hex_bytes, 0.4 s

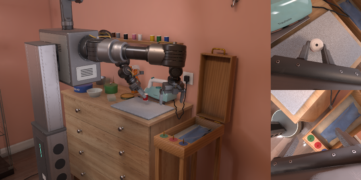R 190 513 1471, -6 96 28, 97 0 23, 110. L 51 575 1786, 62 78 -5, -9 0 -100, 33. Base. Camera 1519, -1 29 96, 100 2 0

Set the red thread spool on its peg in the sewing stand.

8008008008008008000087FA8278397E6800814CAA800800800
